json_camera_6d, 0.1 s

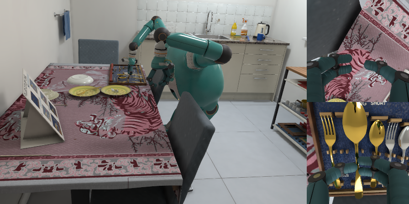R -193 -227 2161, -15 91 40, -16 -42 89, 1, tips 0 -10 128, 12 8 130, -12 8 130. L 23 -73 1226, -6 92 39, -79 20 -58, 21, tips 0 20 130, 12 -18 130, -12 -18 130. Base. Camera 690, 6 -92 -38
{"right": {"position": [-0.193, -0.227, 2.161], "rotation": [-0.975, -0.070, -0.210, -0.163, -0.418, 0.894], "gripper": 0.001, "thumb": [0.000, -0.010, 0.128], "index": [0.012, 0.008, 0.130], "middle": [-0.012, 0.008, 0.130]}, "left": {"position": [0.023, -0.073, 1.226], "rotation": [0.615, 0.337, -0.713, -0.787, 0.198, -0.585], "gripper": 0.021, "thumb": [0.000, 0.020, 0.130], "index": [0.012, -0.018, 0.130], "middle": [-0.012, -0.018, 0.130]}, "base": [0.000, 0.000, 0.000]}

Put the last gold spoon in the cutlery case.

{"right": {"position": [-0.187, -0.224, 2.171], "rotation": [-0.979, -0.076, -0.188, -0.141, -0.410, 0.901], "gripper": 0.000, "thumb": [0.000, -0.009, 0.127], "index": [0.012, 0.006, 0.129], "middle": [-0.012, 0.007, 0.129]}, "left": {"position": [0.023, -0.073, 1.226], "rotation": [0.615, 0.336, -0.714, -0.787, 0.198, -0.585], "gripper": 0.022, "thumb": [0.000, 0.021, 0.130], "index": [0.012, -0.018, 0.130], "middle": [-0.012, -0.018, 0.130]}, "base": [0.000, 0.000, 0.000]}
